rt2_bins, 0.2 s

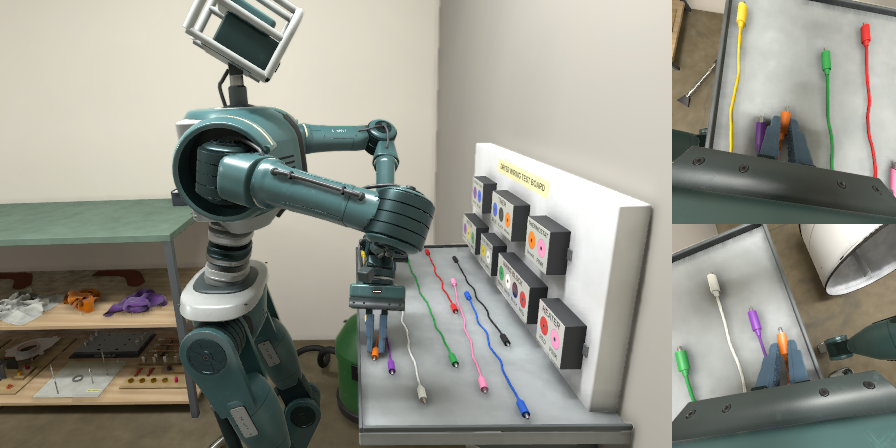R 300 -187 16, -8 -51 -86, -99 14 2, 11. L 359 193 16, 9 52 -85, 99 -16 1, 11. Base. Camera 263 -964 507, -4 96 -29, 100 3 -4

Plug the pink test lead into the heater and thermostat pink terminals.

0 128 128 128 128 128 128 255 128 128 128 128 128 128 255 128 128 128
